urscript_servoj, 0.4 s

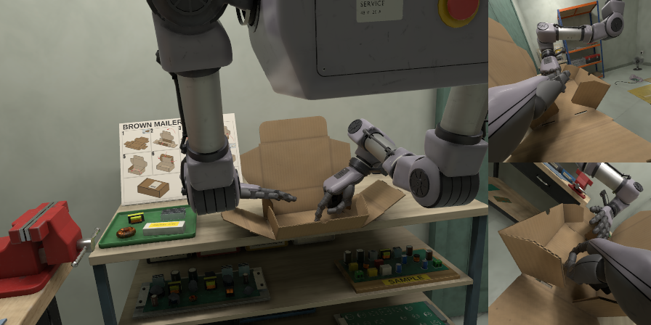R joints 8 -3 96 39 -99 -80, 422 -132 856, 0 7 -100, 4 100 7, 0, tips 32 78 94, 26 110 121, 5 40 64, -11 37 59, -27 36 54. L joints 19 -2 76 58 -110 -67, 410 84 879, -42 -29 -86, -5 95 -30, 29, tips 55 -104 74, 30 -143 97, 5 -153 102, -20 -144 98, -45 -123 83. Torso joints 556. Base. Camera -448 237 1268, 96 -13 -25, -16 -98 -8
servoj([0.1310, -0.0542, 1.6674, 0.6752, -1.7249, -1.3937]) # right
rq_move(255) # right
set_thumb([0.032, 0.078, 0.094]) # right
set_index([0.026, 0.110, 0.121]) # right
set_middle([0.005, 0.040, 0.064]) # right
set_ring([-0.011, 0.037, 0.059]) # right
set_little([-0.027, 0.036, 0.054]) # right
servoj([0.3347, -0.0342, 1.3282, 1.0037, -1.9181, -1.1711]) # left
rq_move(178) # left
set_thumb([0.055, -0.104, 0.074]) # left
set_index([0.030, -0.143, 0.097]) # left
set_middle([0.005, -0.153, 0.102]) # left
set_ring([-0.020, -0.144, 0.098]) # left
set_little([-0.045, -0.123, 0.083]) # left
set_torso([0.556])
set_base([0.000, 0.000, 0.0000])

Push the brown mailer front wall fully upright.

servoj([0.1222, -0.0843, 1.7237, 0.5920, -1.7731, -1.3775]) # right
set_thumb([0.033, 0.078, 0.095]) # right
set_index([0.025, 0.095, 0.125]) # right
set_little([-0.027, 0.036, 0.055]) # right
servoj([0.2816, -0.0499, 1.3621, 0.9748, -1.9034, -1.1937]) # left
set_thumb([0.056, -0.104, 0.074]) # left
set_index([0.031, -0.143, 0.097]) # left
set_ring([-0.020, -0.144, 0.097]) # left
set_little([-0.044, -0.120, 0.087]) # left
set_torso([0.555])
